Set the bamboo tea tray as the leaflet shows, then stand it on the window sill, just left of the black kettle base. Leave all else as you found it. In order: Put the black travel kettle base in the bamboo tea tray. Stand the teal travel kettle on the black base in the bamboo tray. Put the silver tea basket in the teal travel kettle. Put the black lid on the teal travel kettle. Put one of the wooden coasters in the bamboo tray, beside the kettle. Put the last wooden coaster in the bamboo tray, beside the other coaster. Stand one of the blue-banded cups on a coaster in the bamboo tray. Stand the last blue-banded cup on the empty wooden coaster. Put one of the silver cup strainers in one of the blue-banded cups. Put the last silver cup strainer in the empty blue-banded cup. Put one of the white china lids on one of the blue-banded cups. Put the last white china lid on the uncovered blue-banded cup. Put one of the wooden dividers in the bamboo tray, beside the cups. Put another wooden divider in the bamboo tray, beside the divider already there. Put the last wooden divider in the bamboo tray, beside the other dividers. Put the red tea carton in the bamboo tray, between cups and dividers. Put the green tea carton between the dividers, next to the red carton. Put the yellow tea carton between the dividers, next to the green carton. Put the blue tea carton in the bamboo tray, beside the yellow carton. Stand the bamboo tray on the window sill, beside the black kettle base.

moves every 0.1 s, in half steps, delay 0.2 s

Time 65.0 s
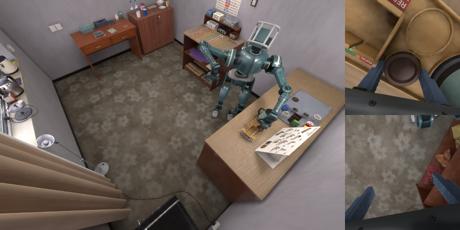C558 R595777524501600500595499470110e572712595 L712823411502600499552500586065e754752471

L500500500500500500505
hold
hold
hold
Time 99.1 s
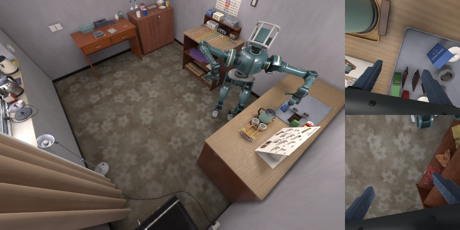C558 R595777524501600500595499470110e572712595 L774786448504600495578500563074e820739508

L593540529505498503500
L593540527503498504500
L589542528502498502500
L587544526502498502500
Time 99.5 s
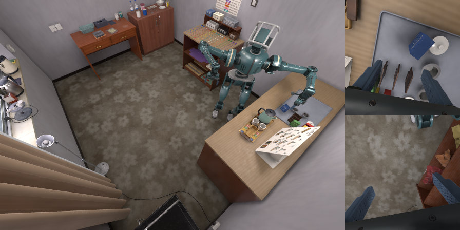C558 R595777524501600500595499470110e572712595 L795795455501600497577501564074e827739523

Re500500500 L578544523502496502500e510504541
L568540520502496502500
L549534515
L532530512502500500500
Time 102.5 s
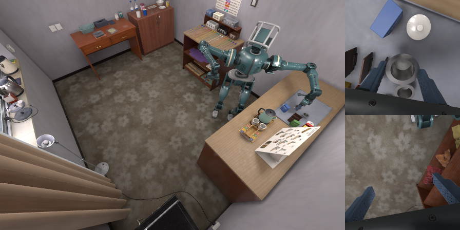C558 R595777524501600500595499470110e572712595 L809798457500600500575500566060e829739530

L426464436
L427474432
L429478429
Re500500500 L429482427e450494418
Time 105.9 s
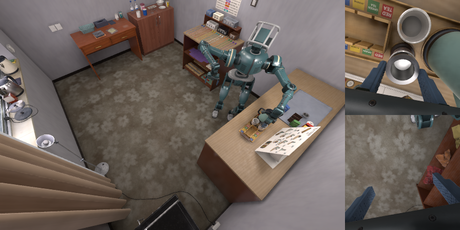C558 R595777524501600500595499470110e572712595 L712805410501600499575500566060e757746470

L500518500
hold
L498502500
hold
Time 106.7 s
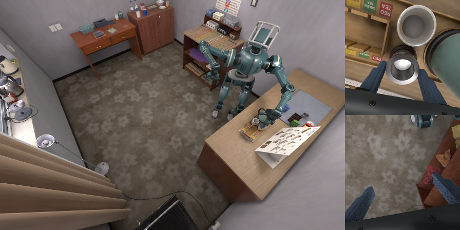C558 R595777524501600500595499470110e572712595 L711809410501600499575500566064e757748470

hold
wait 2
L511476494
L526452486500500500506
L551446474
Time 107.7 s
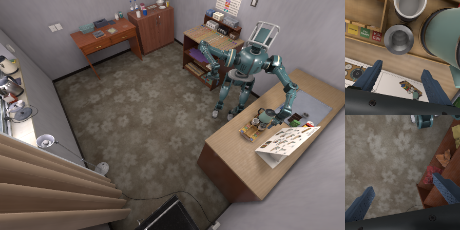C558 R595777524501600500595499470110e572712595 L727798403501600499575500566074e762743470

L602486489
L603490501
L601496512
L600498522
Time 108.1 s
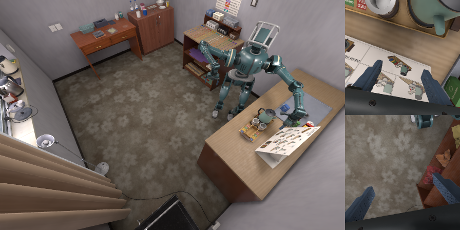C558 R595777524501600500595499470110e572712595 L749794401501600499575500566074e774741473

L600500532
L597502541
Re500500500 L593502545e580496547
L590504550e576494552
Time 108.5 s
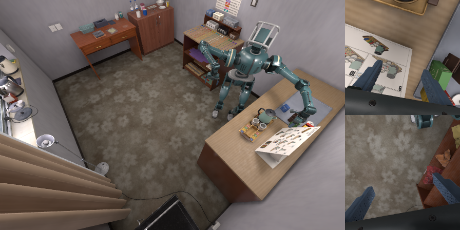C558 R595777524501600500595499470110e572712595 L771794408501600499575500566074e792741480

L587506554502500502500
L587508556
L585510556
L585512556
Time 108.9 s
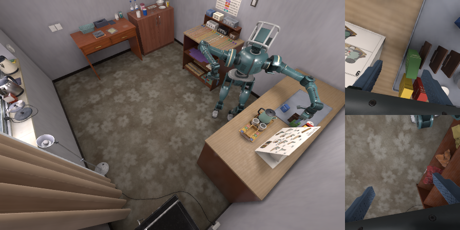C558 R595777524501600500595499470110e572712595 L791795419500600500575500566074e808741493

L585514558
L585516556
L587518554
L588520548
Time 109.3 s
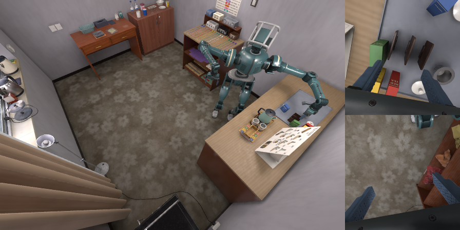C558 R595777524501600500595499470110e572712595 L810798432500600500575500566074e819741507

L587524544
L580530537
L569534528
L547534517
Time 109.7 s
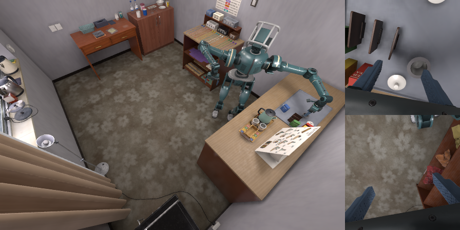C558 R595777524501600500595499470110e572712595 L828804442500600500575500566074e824741517

L527530508
L512518502
hold
hold
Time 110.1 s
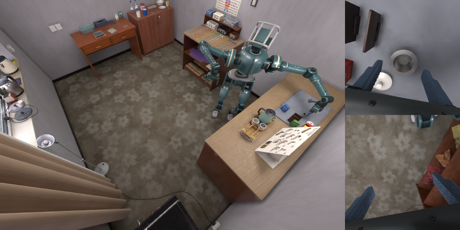C558 R595777524501600500595499470110e572712595 L836810445500600500575500566074e825741518

hold
L498516500
L498532500502498498500
L500532500
L500524500500500500500
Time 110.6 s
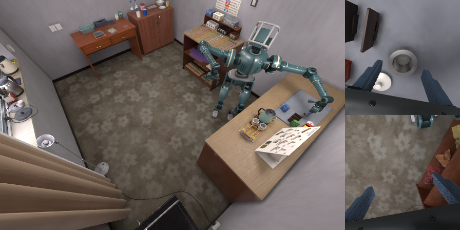C558 R595777524501600500595499470110e572712595 L835812445501600500575499566074e824742517

L500514502
hold
hold
L500500500500500500483
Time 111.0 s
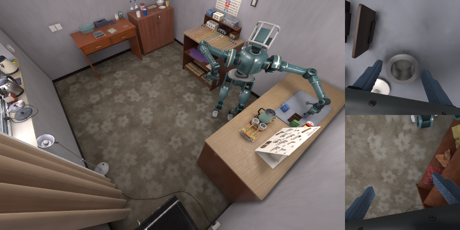C558 R595777524501600500595499470110e572712595 L835817445501600501575499566074e824742516

hold
hold
hold
hold
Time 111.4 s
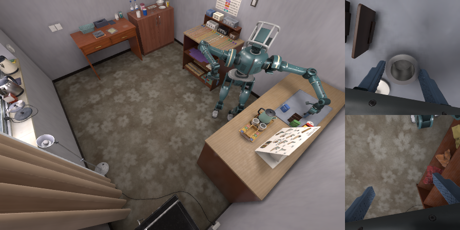C558 R595777524501600500595499470110e572712595 L835817445501600501575499566061e824742516

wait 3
L496474499
L486446498
L465426497
L445420494
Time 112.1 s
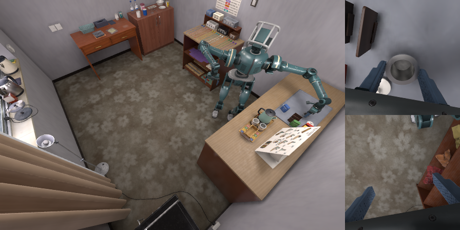C558 R595777524501600500595499470110e572712595 L834811445501600501575499566061e825741517

L428424490
L417432488
L409442489
L405446487
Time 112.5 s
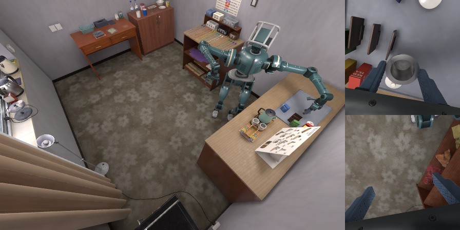C558 R595777524501600500595499470110e572712595 L819795442501600500575499566061e825740517

L405450487500500500500
Re500502500 L403454486e478490461
L399458486500502500500
L399460486
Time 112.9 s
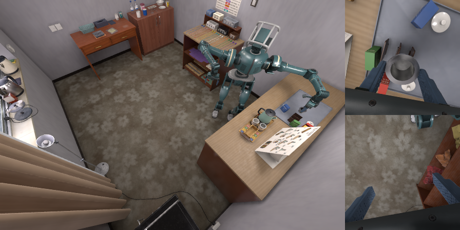C558 R595777524501600500595499470110e572712595 L798784440501600500575499566061e821739510

L399466486
L399468484
L395470485
L395472487
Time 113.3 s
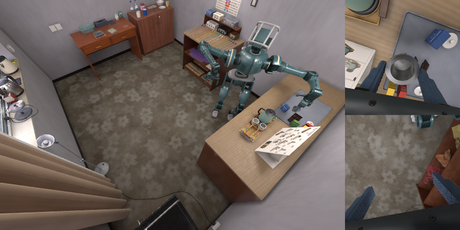C558 R595777524501600500595499470110e572712595 L775775436502600500575499566061e813737498

L395476485
L397478485e438484448
L395482485e432482449
L393486485e426486452
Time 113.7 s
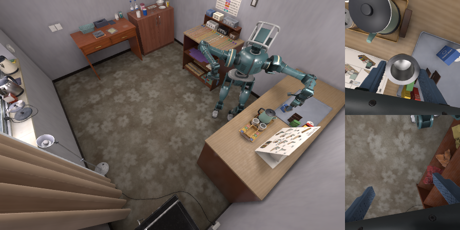C558 R595777524501600500595499470110e572712595 L752770433502600500575499566061e800735486

L393492485e423488457
L393496485498500500500
L393502485
L393512485
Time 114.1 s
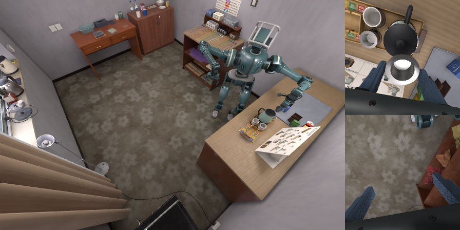C558 R595777524501600500595499470110e572712595 L729768429502600500575499566061e783732476

L399526484
L405544487
L428568490
L454588492e467534495
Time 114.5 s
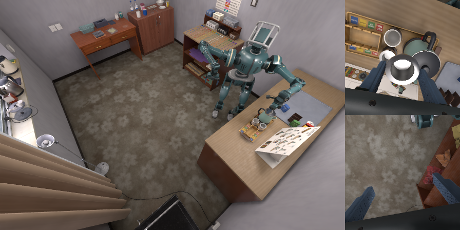C558 R595777524501600500595499470110e572712595 L706773426502600500575499566061e764733471

L479592495e490536497
L495582497e498536498
L500562500
L502546500
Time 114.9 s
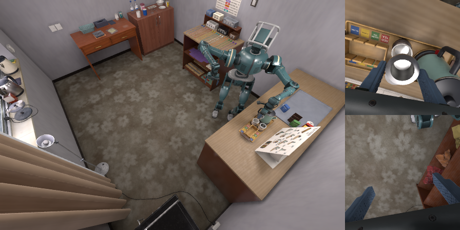C558 R595777524501600500595499470110e572712595 L700792425502600499575499566061e759741470

L502524500
hold
hold
hold
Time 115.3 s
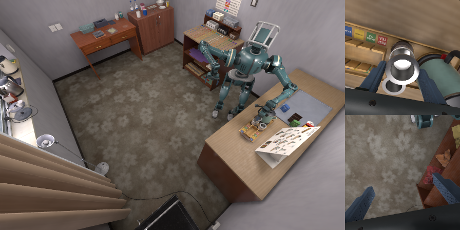C558 R595777524501600500595499470110e572712595 L700798425502600499575499566061e760744470

hold
L498514498502500502500
L496530499
L496540501502500502500
L498540500
L500532500
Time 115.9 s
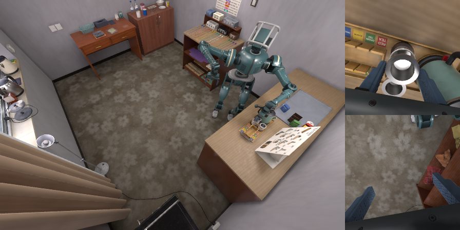C558 R595777524501600500595499470110e572712595 L700802425501600500575499566061e759747470

L500524500
L500514500
hold
hold
